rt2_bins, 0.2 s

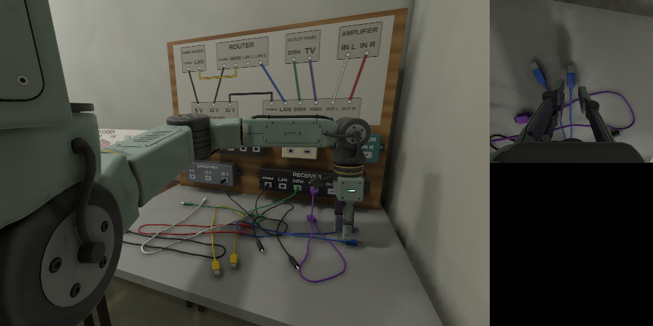R 709 -271 822, 0 -5 -100, -99 -13 0, 24. Base. Camera 154 -213 1130, 90 35 -25, 35 -94 -2

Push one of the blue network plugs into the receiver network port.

0 128 128 116 131 129 127 204 128 128 128
